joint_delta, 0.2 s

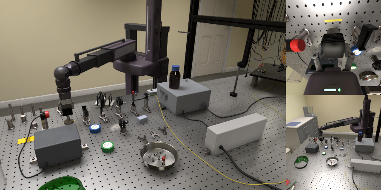R joints -19 150 152 0 -90 -47, 791 255 108, 0 0 -100, -91 41 -1, 50. Torso joints 679. Camera 1282 1195 630, -70 -58 -41, -64 76 1

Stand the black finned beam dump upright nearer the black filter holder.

R500500500500500500490 T493
